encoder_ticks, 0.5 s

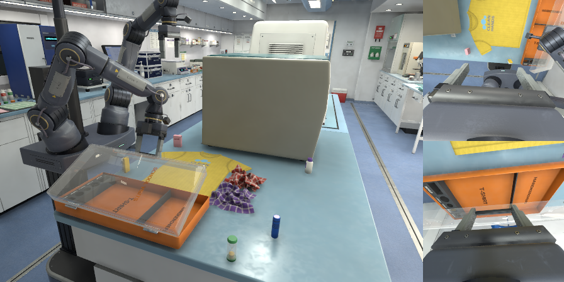R joints -14 44 13 93 -50 75 -39, 479 -137 183, 1 -40 -91, 100 1 0, 80. L joints -28 17 0 58 -19 114 21, 414 167 531, 0 0 -100, 0 -100 0, 110. Torso joints 576. Base. Camera 1052 -906 579, -35 87 -34, 92 38 2
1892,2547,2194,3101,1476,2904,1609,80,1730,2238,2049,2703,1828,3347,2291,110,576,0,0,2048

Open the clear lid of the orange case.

2066,2371,2262,3102,1635,2867,1374,66,1730,2238,2049,2703,1827,3347,2290,110,576,0,0,2048
